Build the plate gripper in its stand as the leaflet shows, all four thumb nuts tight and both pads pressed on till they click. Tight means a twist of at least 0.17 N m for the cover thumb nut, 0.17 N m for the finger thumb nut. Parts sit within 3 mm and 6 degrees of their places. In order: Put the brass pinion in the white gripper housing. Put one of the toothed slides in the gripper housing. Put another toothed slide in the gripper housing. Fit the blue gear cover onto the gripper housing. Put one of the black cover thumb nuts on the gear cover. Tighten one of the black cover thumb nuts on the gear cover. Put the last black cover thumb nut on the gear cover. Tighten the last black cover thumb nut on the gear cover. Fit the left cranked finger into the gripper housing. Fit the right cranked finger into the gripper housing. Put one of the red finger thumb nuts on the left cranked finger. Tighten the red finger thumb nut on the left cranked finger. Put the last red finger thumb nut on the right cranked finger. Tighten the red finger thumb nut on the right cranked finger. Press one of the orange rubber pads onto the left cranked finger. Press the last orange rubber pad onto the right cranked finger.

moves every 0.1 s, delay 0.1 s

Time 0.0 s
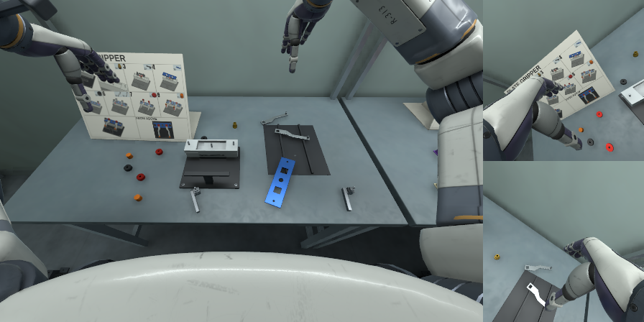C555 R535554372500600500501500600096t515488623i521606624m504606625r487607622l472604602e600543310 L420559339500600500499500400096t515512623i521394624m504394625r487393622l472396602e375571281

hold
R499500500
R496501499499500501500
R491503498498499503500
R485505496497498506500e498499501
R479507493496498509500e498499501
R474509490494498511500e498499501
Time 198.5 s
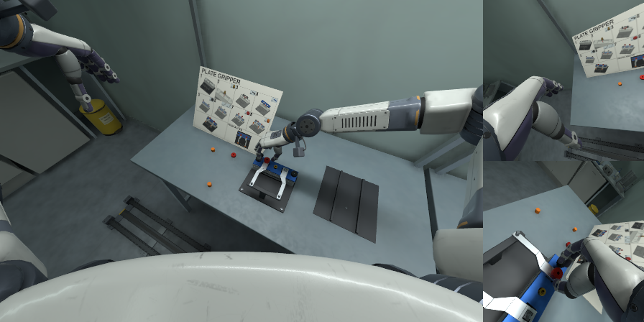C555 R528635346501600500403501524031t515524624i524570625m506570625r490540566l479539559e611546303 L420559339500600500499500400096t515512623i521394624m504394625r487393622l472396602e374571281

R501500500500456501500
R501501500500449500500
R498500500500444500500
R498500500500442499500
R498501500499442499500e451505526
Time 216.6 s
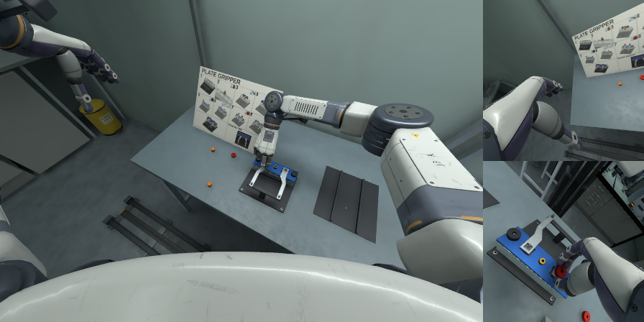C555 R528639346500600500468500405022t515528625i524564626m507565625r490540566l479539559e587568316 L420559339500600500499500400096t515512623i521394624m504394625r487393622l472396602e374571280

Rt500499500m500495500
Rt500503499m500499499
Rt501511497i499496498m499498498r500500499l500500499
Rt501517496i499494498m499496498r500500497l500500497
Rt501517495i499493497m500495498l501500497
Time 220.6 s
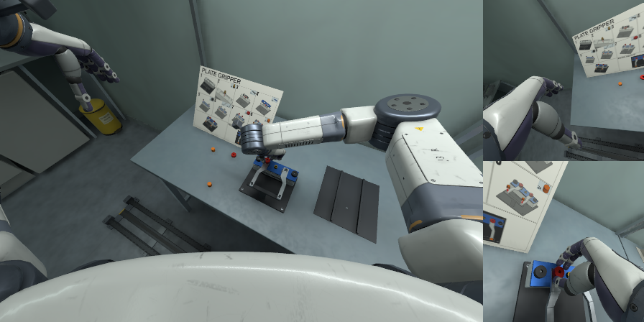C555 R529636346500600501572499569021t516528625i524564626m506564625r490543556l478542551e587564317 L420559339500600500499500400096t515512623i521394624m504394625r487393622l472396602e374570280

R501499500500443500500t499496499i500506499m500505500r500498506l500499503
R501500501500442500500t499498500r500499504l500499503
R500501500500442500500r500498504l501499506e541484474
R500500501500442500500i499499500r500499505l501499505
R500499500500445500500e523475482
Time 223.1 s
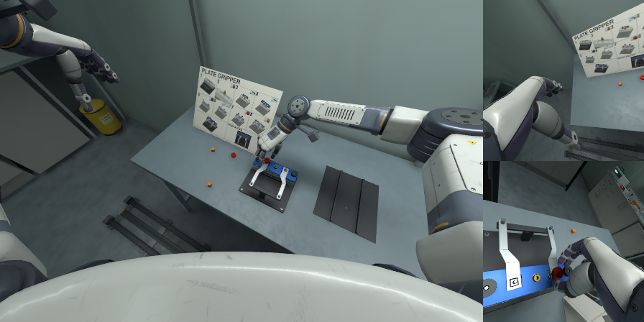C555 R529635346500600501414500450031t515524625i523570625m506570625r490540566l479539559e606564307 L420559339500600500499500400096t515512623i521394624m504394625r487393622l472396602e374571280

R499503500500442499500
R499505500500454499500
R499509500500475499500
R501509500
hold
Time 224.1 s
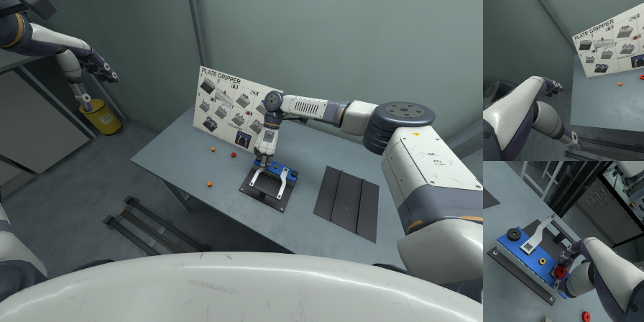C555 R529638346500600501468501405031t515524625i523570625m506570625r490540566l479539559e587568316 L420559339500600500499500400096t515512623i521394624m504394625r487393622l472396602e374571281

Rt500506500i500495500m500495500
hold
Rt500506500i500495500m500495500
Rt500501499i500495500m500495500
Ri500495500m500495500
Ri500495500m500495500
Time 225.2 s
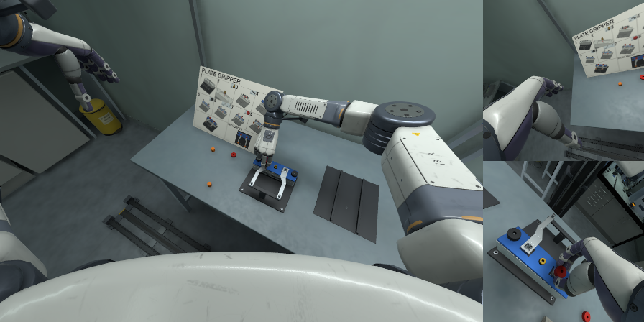C555 R529638346500600501468501405018t515529624i524563625m506562625r490540564l479539558e587568316 L420559339500600500499500400096t515512623i521394624m504394625r487393622l472396602e374571280

R500501499500533500500r500500497
R501501498500550500500r500500497l500500498e543499481
R501501498500557501500r500500497l500500498
R501501498500558501500e548492473
R501501499500558501500t505515496r500501497l500501498
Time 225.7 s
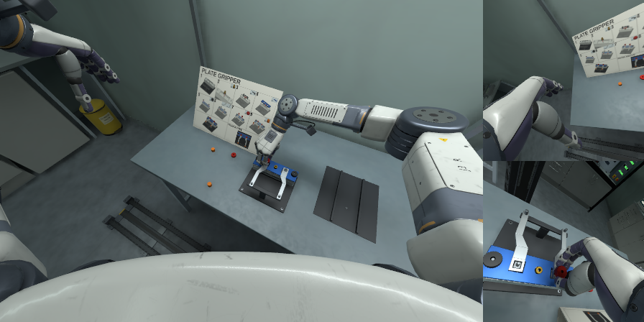C555 R528639346501600501421501439017t513529624i524561625m507562625r491540560l479540554e600567310 L420559339500600500499500400096t515512623i521394624m504394625r487393622l472396602e374571280

R500500499500552501500
R500501499500542501500e519479487
R501501499500535500500t506515496i498494498m499493497r499501499l500501499
R501501499500532500500
R500501499501528500500e497470502
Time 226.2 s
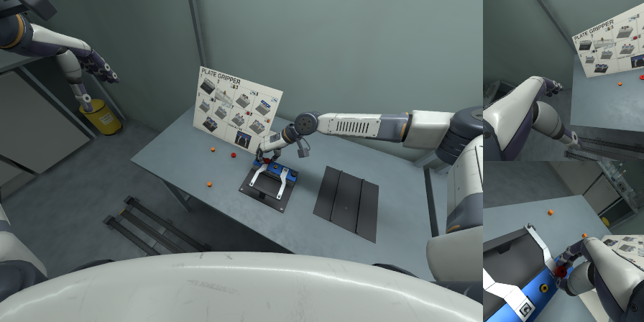C555 R529639346501600500401501517017t514529624i524561625m507562625r490541557l479541552e614558302 L420559339500600500499500400096t515512623i521394624m504394625r487393622l472396602e374571280

R500501499500525500500r500501499e492469505
R500501498500523500500
R500501498500522500500
R500501499500522500500
R501502499500529499500
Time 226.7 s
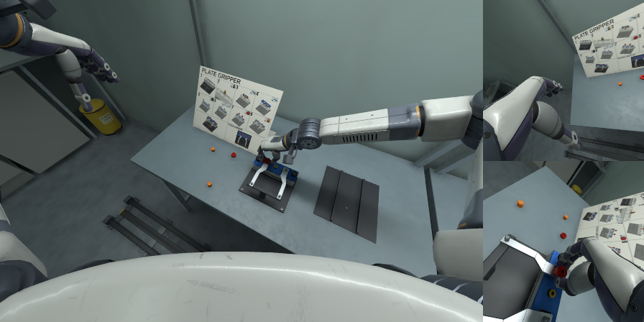C555 R529638345500600500418500557017t515529624i523561625m506562625r490542556l478542551e613549302 L420559339500600500499500400096t515512623i521394624m504394625r487393622l472396602e375571280

R501502499500539499500e502532498
R500501500501548500500
R500501500501554500500e482527513
R500501500501557500500
R499501500500558499500e460522525
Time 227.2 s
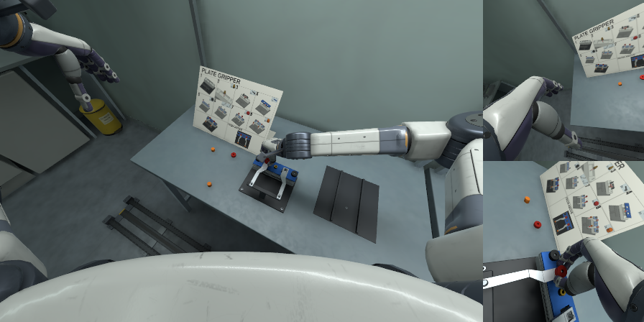C555 R529639346500600500474500596017t516530624i524562625m506562625r490542556l478542551e612563302 L420558339500600500499500400096t515512623i521394624m504394625r487393622l472396602e374571281

R499501499500558499500
R499501499500558499500e453521522
R499501499500558499500
R499501499499558499500i499491497r500501499e455505518
R499501498499550499500e460490517
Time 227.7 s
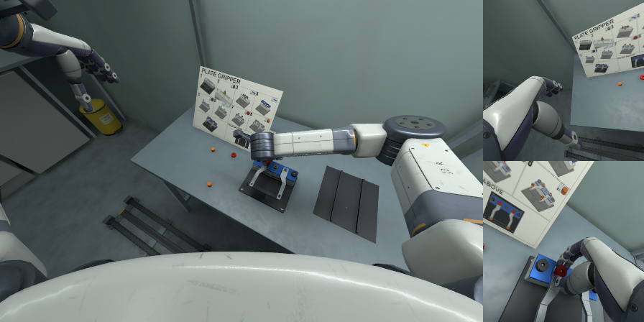C555 R529639346499600501567500574017t516530624i524562626m506562625r490542556l478542551e593574312 L420559339500600500499500400096t515512623i521394624m504394625r487393622l472396602e374571280

R499500499500529498500
hold
hold
R500499499499500500500t501511497i498492498m500494498e497494502
R500497500499496500500t500505499i499497499m500498499e499486503
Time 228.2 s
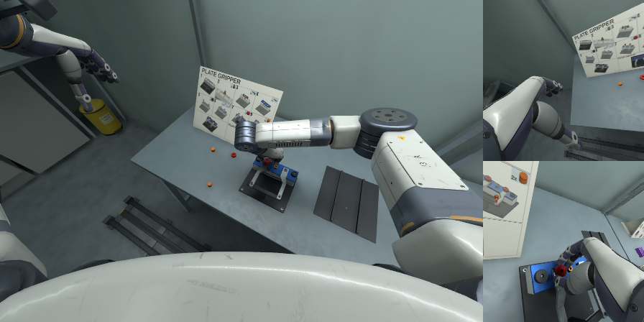C555 R529639346500600501593500537017t517530624i524562625m506562625r490543556l478542551e582572317 L420559339500600500499500400096t515512623i521394624m504394625r487393622l472396602e374571280

R499492501500478500500t500499500i500501500m500501500e509476501
R499488502500457500500t500498500i500503500m500503500e523471496
R500490502500445500500t500496500i500504500m500505500
R501496500500443500500t499495500i500506500m500506500r500499504l500498502
R501500500500443500500l501498503
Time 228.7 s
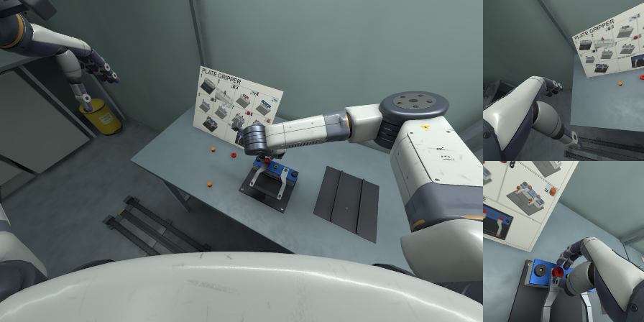C555 R529636346500600500565500576022t517528625i524565626m506565625r490543556l478542551e590561316 L420559339500600500499500400096t515512623i521394624m504394625r487393622l472396602e374571280

R501500501500443500500t499498500r500498507l501498506e543484477
R500500501500442500500t499499500i499501500
R500499500500442501500r500500503l500499503e533482476
R500500500500445501500r500500502l500500502
R500500501500449501500t499500500r500500502l500500502e508468491
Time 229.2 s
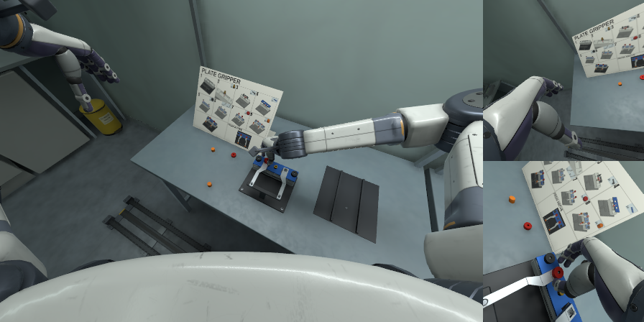C555 R529635346501600500462501592031t516524625i524570626m506570625r490541563l479539557e612550303 L420558339500600500499500400096t515512623i521394624m504394625r487393622l472396602e374571281

R500499501500461501500
R500498503500476501500r500500502
R500500501500486501500
R500500501500489501500
R500500500499490500500
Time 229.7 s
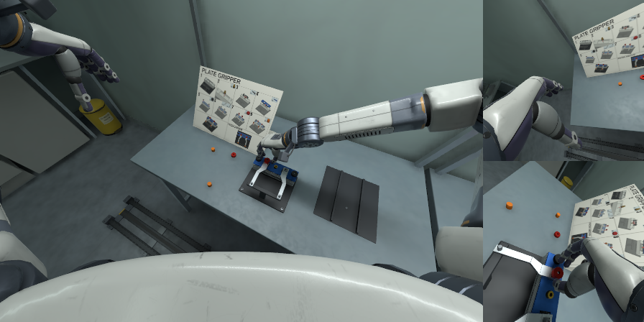C555 R529635346500600500422500562031t515524625i523570626m506570625r490541566l479539559e609539304 L420559339500600500499500400096t515512623i521394624m504394625r487393622l472396602e375571280

R501500501500490500500e479475507
R500500501500490500500e485485505
R499500501500490500500
R499500500500490500500
R501501499500489500500
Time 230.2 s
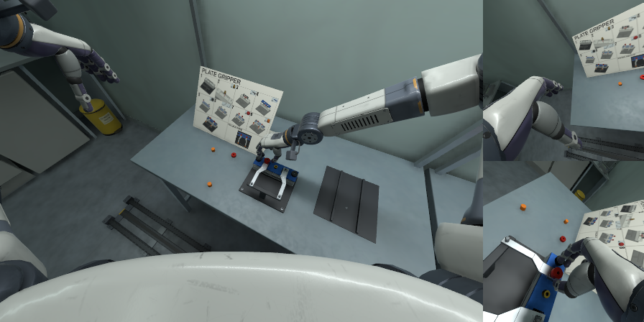C555 R529635347500600500412500548031t515524625i523570626m506570625r490541566l479539559e603532306 L420559339500600500499500400096t515512623i521394624m504394625r487393622l472396602e375571280

R502500500500488500500
R500500500500480500500e519545493
R499500501500471500500e517555494
R500500500500466500500e507555496
R501500500500458500500
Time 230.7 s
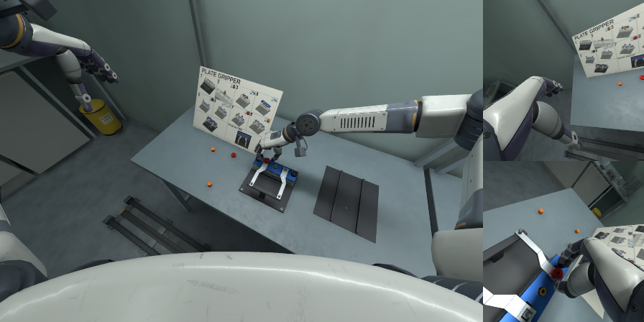C555 R528635346501600500402501519031t515524625i523570626m506570625r490541566l479539559e613552303 L420559339500600500499500400096t515512623i521394624m504394625r487393622l472396602e374571281

R501500500500450500500
R499500500500444500500
R498500500500442500500e456507527
R498502500500442499500
R499503500500443499500
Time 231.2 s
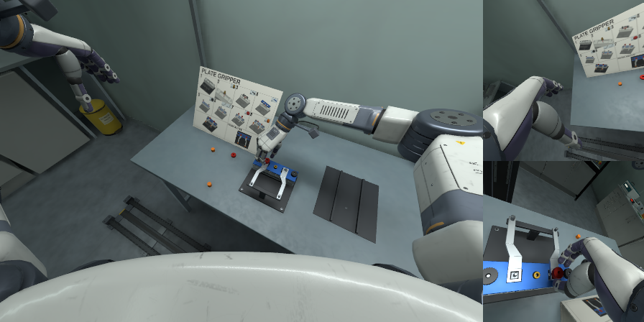C555 R529636346499600500428500431031t515524625i523570626m506570625r490541566l479539559e596566312 L420559339500600500499500400096t515512623i521394624m504394625r487393622l472396602e374571280

R500506500500458499500
R500509501500479499500e478501508
R501509501
hold
R500501500
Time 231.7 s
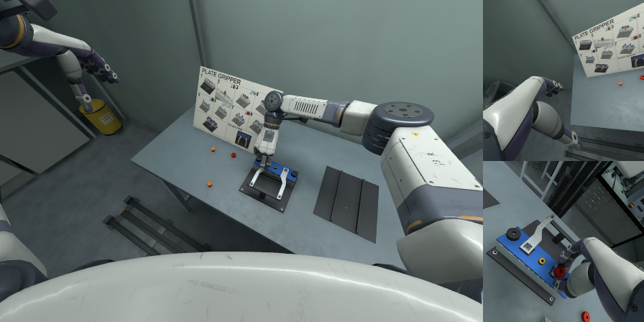C555 R529639346499600500468500405031t515524625i523570626m506570625r490541566l479539559e586568316 L420559339500600500499500400096t515512623i521394624m504394625r487393622l472396602e374571280

hold
hold
Rt500506500i500494500m500495500
hold
Rt500506500i500494500m500495500
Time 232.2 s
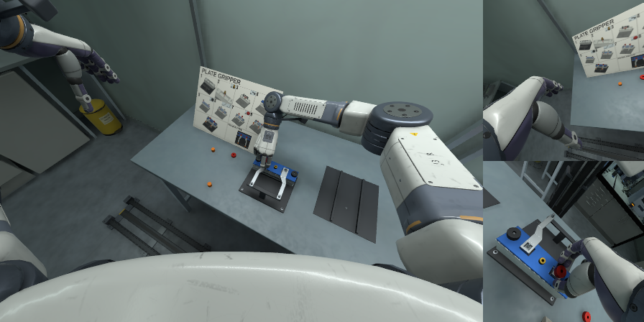C555 R528639346500600500468500405026t515526625i523567626m506567625r490541566l479539559e586568316 L420559339500600500499500400096t515512623i521394624m504394625r487393622l472396602e374571280

Rt500500499i500494500m500495500
Ri500494500m500495500
Ri500499500m500495500
Ri500500499m500495500
Rt500502500i500496499m500499500
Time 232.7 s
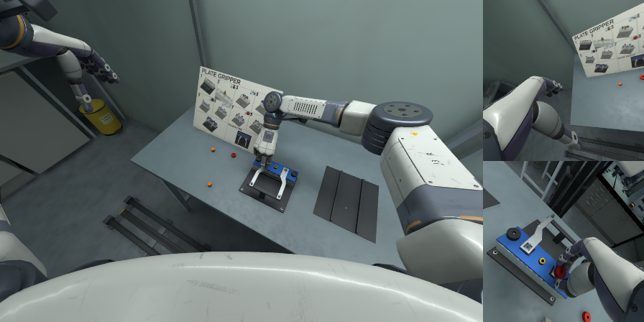C555 R528639346500600500468500405020t515526624i524562626m506561625r490541566l479539559e586568317 L420559339500600500499500400096t515512623i521394624m504394625r487393622l472396602e374571280

Rt501509498i499492498m500497498r500500498l500500499
Rt501513497i499491498m500496497r500500497l501500497
R500500500500505500500i499493498
R500500499500518500500t501513497i499493498m500495498r500500497
R500500499501530500500i498492498r500500497l500500498
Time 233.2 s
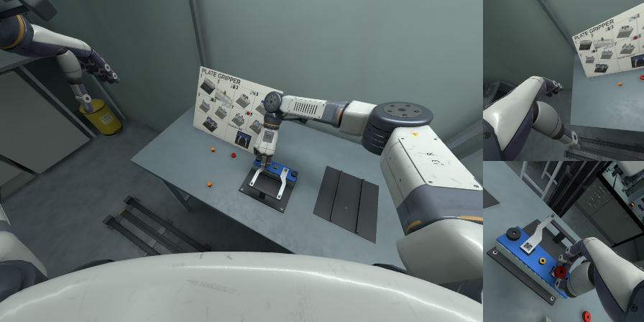C555 R528639346500600500466500406017t515527624i524560626m506560625r490541564l479539557e587568316 L420559339500600500499500400096t515512623i521394624m504394625r487393622l472396602e374571280

R501500498501536500500t502513497l500500498e533499486
R501500498500537501500t503514497r500500497l500500498
R501500498500537501500t504516496i499492497m500494497l500501498e533495483
R500500499500538501500t504518495i499491497m499493497r500500497l500501498
R500500499500538500500l500501498
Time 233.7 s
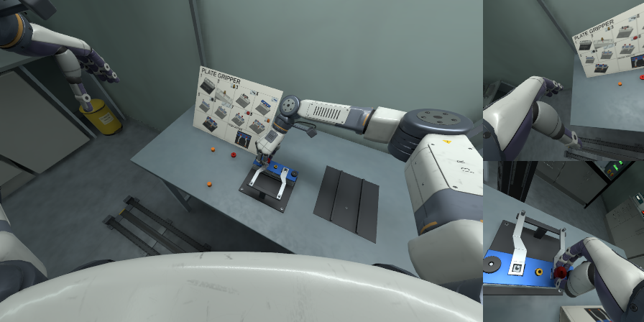C555 R529639346500600500420501440017t513527624i524559626m506560625r491541560l479540554e601567309 L420559339500600500499500400096t515512623i521394624m504394625r487393622l472396602e374571280

R501500499500536500500r499501498l500501498
R501500499500530501500t505518495m500493497e519491487
R500500499501525501500
R500500500501523500500r500501499l500501499
R500500499500522500500
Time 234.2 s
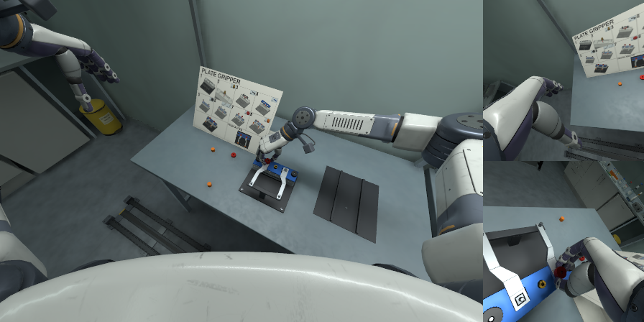C555 R529639346500600500400500497016t514528624i525559626m506560625r490541557l478541551e613563302 L420559339500600500499500400096t515512623i521394624m504394625r487393622l472396602e374571280

R500500499500522500500
R500500499500522500500e504481498
R500500499500522500500
R500500499500523500500
R500500498500522499500
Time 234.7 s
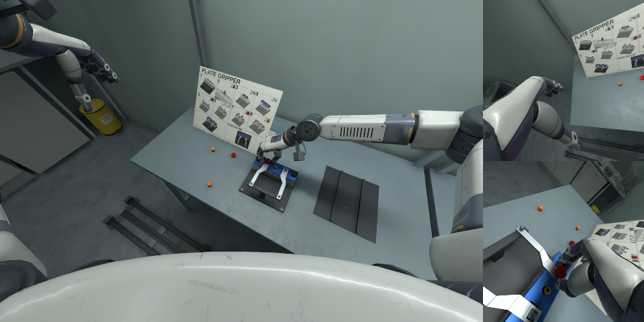C555 R529639346500600500405500532016t514528624i525559626m506560625r490542556l478542551e615556300 L420559339500600500499500400096t515512623i521394624m504394625r487393622l472396602e374571280

R499500498500522499500
R499500498500522500500
R499500498501523500500t507517495i497491496r500501499
R500500498501523500500
R499500499500523499500
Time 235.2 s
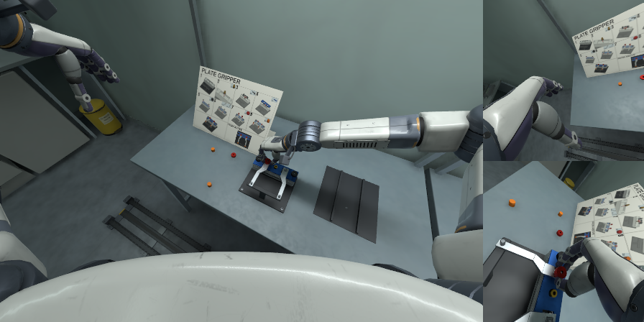C555 R529639346500600500424500565016t513528624i524559626m506560625r490542556l478542551e616556299 L420559339500600500499500400096t515512623i521394624m504394625r487393622l472396602e374571280

R499500499500522499500
R499500499501521500500
R499500499501516500500
R499500498500511500500
R499500498500508499500
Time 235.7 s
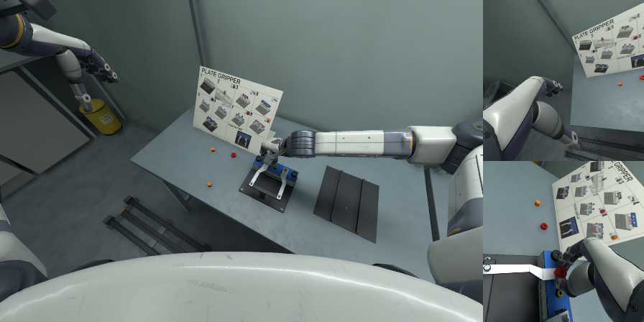C555 R529639346499600501452499588017t514528624i523560625m506560625r490543556l478542551e616564299 L420559339500600500499500400096t515512623i521394624m504394625r487393622l472396602e374571280

R499500499500507499500
R500500500500497500500
hold
R500499499
hold
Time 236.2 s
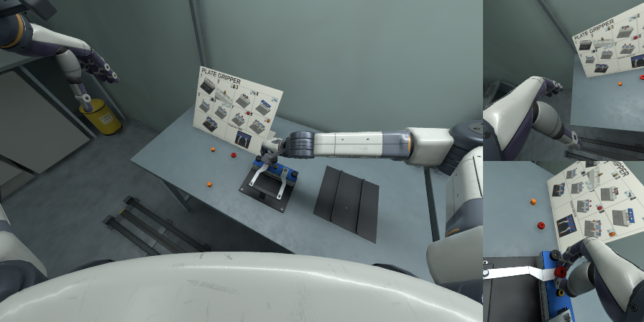C555 R529639346499600500455499589017t515528624i524560625m506560625r490543556l478542551e616565298 L420559339500600500499500400096t515512623i521394624m504394625r487393622l472396602e374571280

hold
R499498499t503508498i499494498m500496498
R499496499500498500500t500501500i500501500m500499500
R498493499500485499500t500498500i500502500m500502500
R497491499500470499500t500496500i500504500m500504500e501470502
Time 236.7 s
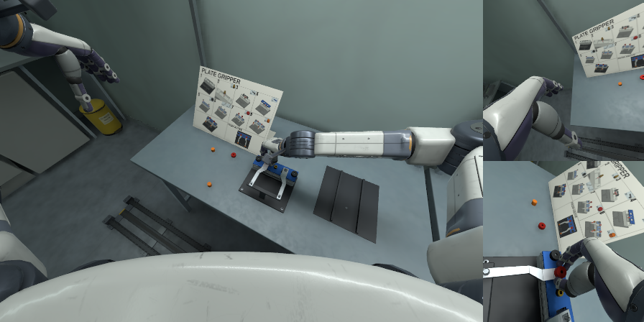C555 R529638346499600500453499588019t514527624i524561626m506562626r490543556l478542551e616565298 L420559339500600500499500400096t515512623i521394624m504394625r487393622l472396602e374571280

R497491500500463499500t501494500i500509500m500508499r500499502l500499501e496460506 Le500499500
R499493501500466499500t501496500i500508500m500508499r500498506l501498505e492463507
R500497502500470500500t501499500i500505500m500505500r500499504l500499504e492476506
R501500502500473500500t500501500i500501500r500497504l501498504e496497503
R500500501500473500500r500499505l500499504e501518500
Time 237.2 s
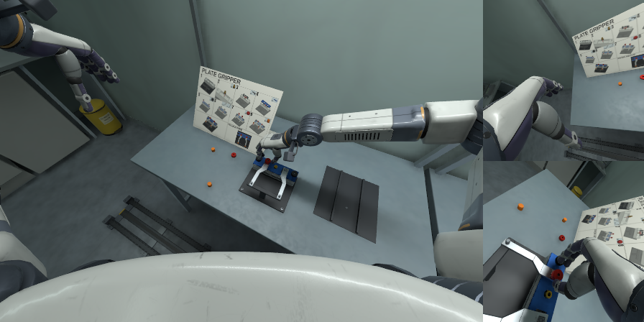C555 R529635346501600500413500549033t515523624i524570626m506571625r490541560l478540555e615550301 L420559339500600500499500400096t515512623i521394624m504394625r487393622l472396602e374570280

R500500499499469500500m500499500l501499504e504535497
R500500499499464500500e498542500
R500501499499460500500r500500502l500500502e491545503
R499501500500454500500r500500501l500500501
R499504500500447500500
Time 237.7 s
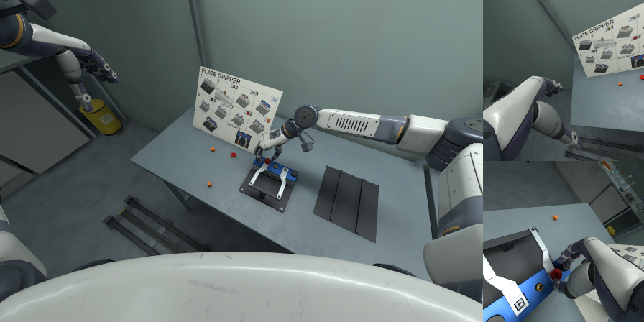C555 R528635346501600500400501492031t515523624i524570626m506570625r490540566l479539559e614565301 L420559339500600500499500400096t515512623i521394624m504394625r487393622l472396602e374571280

R499507500500458501500
R499510500500479500500
R501509500
hold
R501501500500500500500
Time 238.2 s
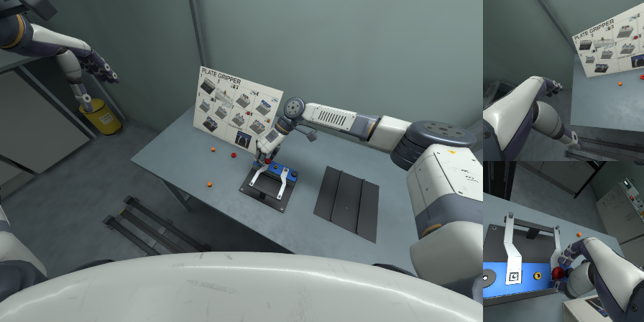C555 R528639346500600500415500448032t515523624i524570626m506570625r490540566l479539560e604573307 L420559339500600500499500400096t515512623i521394624m504394625r487393622l472396602e374570280

hold
hold
hold
R501500500
R502500500
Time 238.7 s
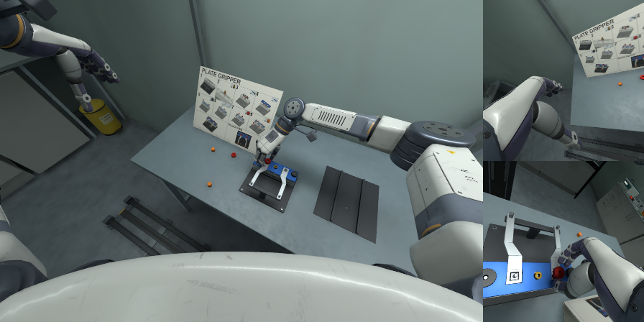C555 R528639346500600500415500448031t515523624i524570626m506570625r490540566l479539560e604573307 L420559339500600500499500400096t515512623i521394624m504394625r487393622l472396602e374571280

R502500500
hold
hold
Rt500504500i500494500m500495500
hold
Rt500504500i500494500m500495500
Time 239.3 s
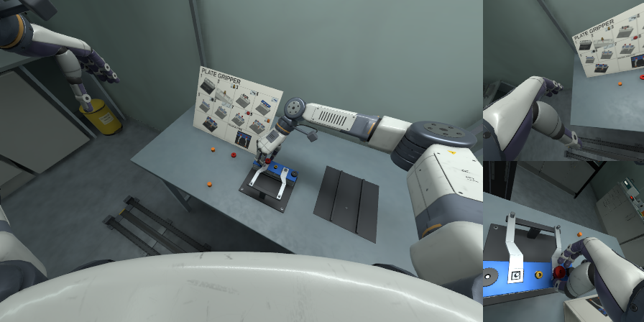C555 R529639346500600500415500448027t515525624i524567626m506567625r490540566l479539560e604573307 L420559339500600500499500400096t515512623i521394624m504394625r487393622l472396602e374571280

Rt500501500i500494500m500495500
Rt500499500i500494500m500495500
Ri500498500m500495500
Ri500500499m500495500
Rm500495500
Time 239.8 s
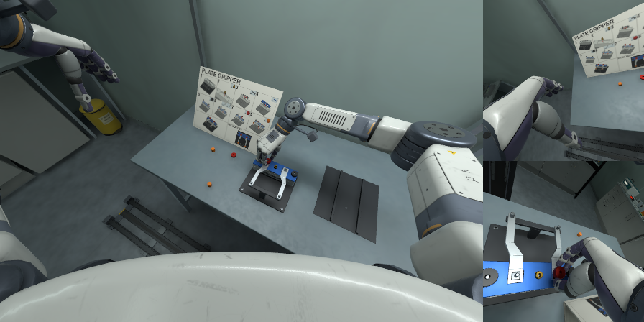C555 R529639346500600500415500448021t515525624i524561626m506560625r490540566l479539560e604573307 L420559339500600500499500400096t515512623i521394624m504394625r487393622l472396602e374571280

Rt500502500i500498500m501500500
Rt501513497i499493498m500496497r500500499l500500499
Rt502523493i498488496m500492495r500500497l501500497
Rt502524493i498488496m499490495
Rt502522494m499491496r500500497l501501497
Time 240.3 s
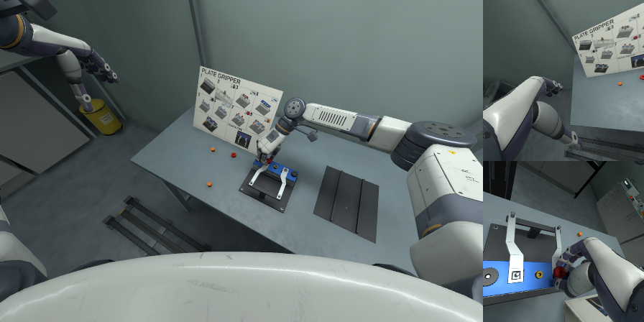C555 R529639346500600500415500448016t515527624i524560625m506558625r490540563l479539557e604573307 L420559339500600500499500400096t515512623i521394624m504394625r487393622l472396602e374571280

R499500500r500500497l501500497
R498500501500501500500l500500498
R498500501500507500500t502521493r500500497l500500498
R500500502500513500500
R501500501500516500500r500501497l500501498
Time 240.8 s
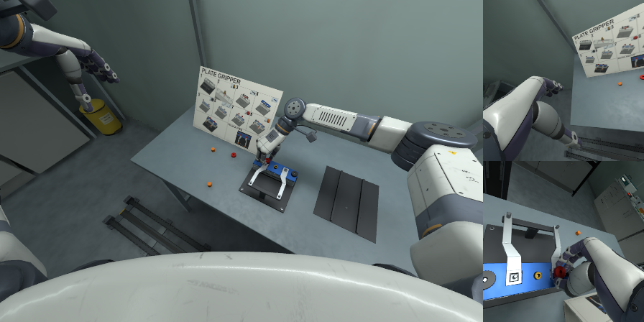C555 R528639346500600500410500456016t514528624i525560625m506558625r490540559l479539554e605573306 L420559339500600500499500400096t515512623i521394624m504394625r487393622l472396602e374571280

R501500500500517500500
R500500500500518500500e513494492
R500500500500517500500t506523492i497488495m500489495r499501499l500501499
R500500500500516500500t508526491i497486495m500488494
R500500500500515501500t510529489i496485494m499486493l500501499
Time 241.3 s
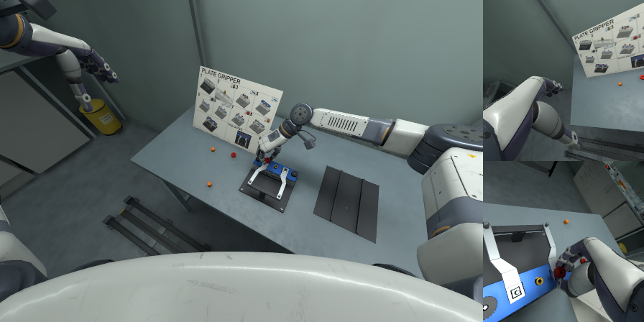C555 R529639347501600500402500481015t511528624i525559625m506558625r490541557l478541552e610571303 L420559339500600500499500400096t515512623i521394624m504394625r487393622l472396602e374570280

R500500499500510501500r500501499
R500500499t511529489
Rt512529489m501488494r500501499
hold
hold
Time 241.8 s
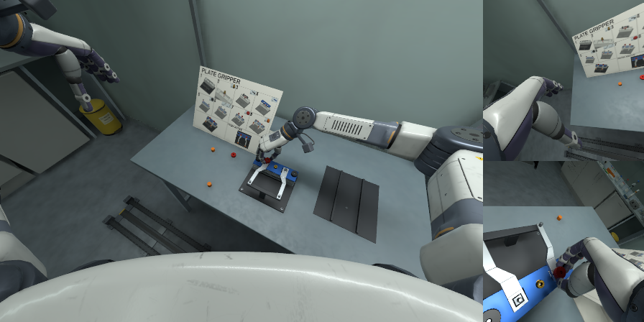C555 R529639347500600500400499492014t510529624i524559625m505557624r490542556l478542551e613571301 L420559339500600500499500400096t515512623i521394624m504394625r487393622l472396602e374570280

R500500499500512499500
R501500499500521499500
R501500498500518500500t513529488i497484493r500501500
R500500498
R499500499500502500500
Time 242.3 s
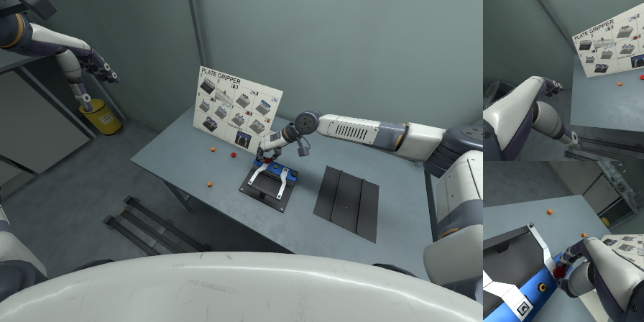C555 R529639347500600500401500512014t510529624i524559625m507557624r490543556l478542551e615569299 L420559339500600500499500400096t515512623i521394624m504394625r487393622l472396602e374570280

hold
Rt514530489
R500500498500506500500
R500500498500515500500t515530488e505491497
R500500499500516500500
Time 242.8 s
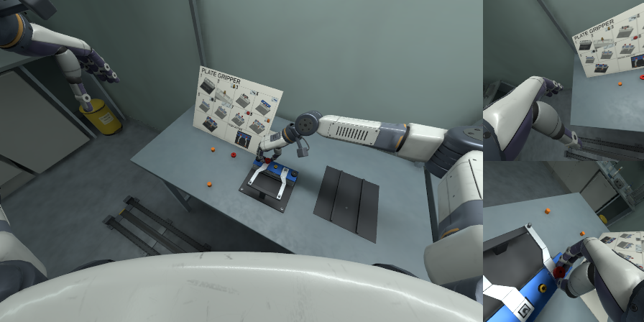C555 R529639347500600500402500518014t511528624i524559625m507557624r490543556l478542551e615569298 L420559339500600500499500400096t515512623i521394624m504394625r487393622l472396602e374570280

R499500498500510500500
R499500498
Rt516530488
hold
Rt513523492i498488495m499491495
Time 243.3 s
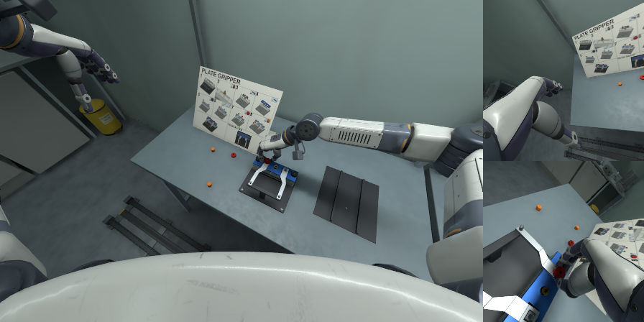C555 R529639347500600500404500529014t511528624i524559625m507557624r490543556l478542551e617567298 L420559339500600500499500400096t515512623i521394624m504394625r487393622l472396602e374571280

R500499499t505508499i499496499m500497499
R500498499t500499500i500501500m500501500
R500496499t500497500i499503500m500503500
R500494499t501496500i500505500m500505500
R500490500t503493500i500510500m500512500r500498503l500499501
R500489500t504495500m500510500r500497504l501498505
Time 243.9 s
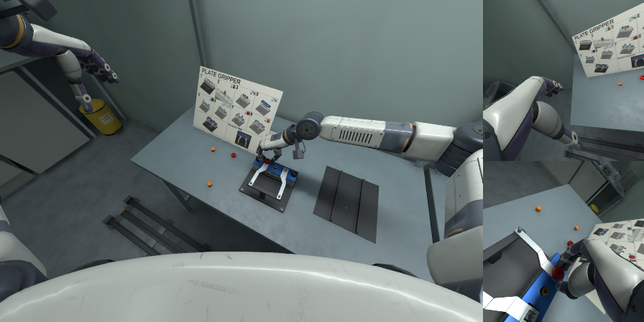C555 R529637347500600500404500530023t511524624i524563625m507562625r490543556l478542551e617566298 L420559339500600500499500400096t515512623i521394624m504394625r487393622l472396602e374571280

R500493500t503500500i500505500r500498506l500499504
Rl500499503
Rt501503501l500500502
Rm500500501r500500502
Rr500500502l501500502
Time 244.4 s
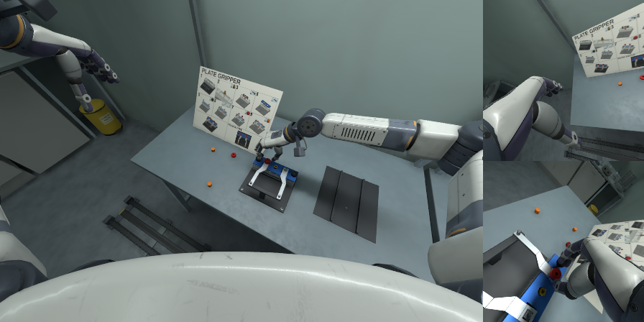C555 R529635347500600500405500530032t514523624i524570625m507570625r490540563l478540556e617565298 L420559339500600500499500400096t515512623i521394624m504394625r487393622l472396602e374571280

R496495503r500500502
R489487507r500500502l500500502
R477488514500499500500
R465500522500498500500r500500501e468501526
R457512527500497500500
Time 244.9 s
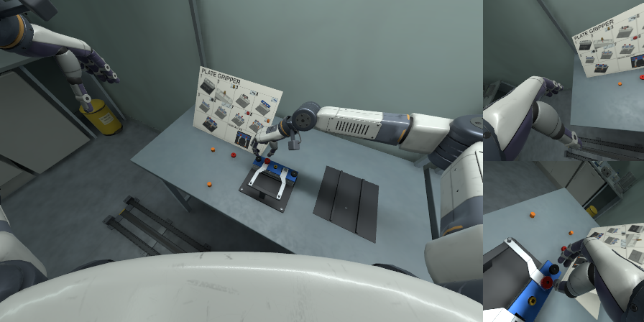C555 R522631351500600500404500529032t514524625i524570625m507570626r490540566l478540559e614564301 L420559339500600500499500400096t515512623i521394624m504394625r487393622l472396602e374571281

R454515529501497500500l501499501
R453515528501498500500
R454514528501498500500
R460516524e452514517
R471519519501499500500e463513510
